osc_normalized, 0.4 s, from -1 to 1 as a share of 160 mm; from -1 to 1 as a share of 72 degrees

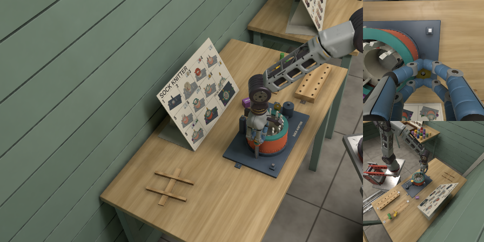R 780 -69 135, 0 0 -100, 58 81 0, 0, tips 20 -5 145, 18 5 146, -18 5 145, -18 -5 145. Camera 1029 940 1335, 2 -69 -72, -99 8 -10

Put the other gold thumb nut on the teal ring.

[0.000, 0.000, -0.002, 0.002, 0.005, -0.670, 1.00, 0.000, 0.000, 0.000, 0.000, 0.000, 0.000, 0.000, 0.000, 0.000, 0.000, 0.000, 0.000]
